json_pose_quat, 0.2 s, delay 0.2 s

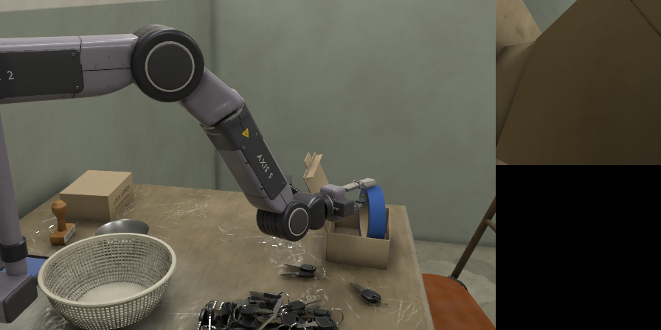R 449 -555 107, 79 -61 -8, 13 4 99, 19. Camera -337 -509 437, 92 19 -35, 20 -98 0
{"arm": {"position": [0.449, -0.555, 0.107], "rotation": [0.624, 0.640, 0.362, 0.265], "gripper": 0.019}}

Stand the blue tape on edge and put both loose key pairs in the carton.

{"arm": {"position": [0.449, -0.555, 0.104], "gripper": 0.044}}
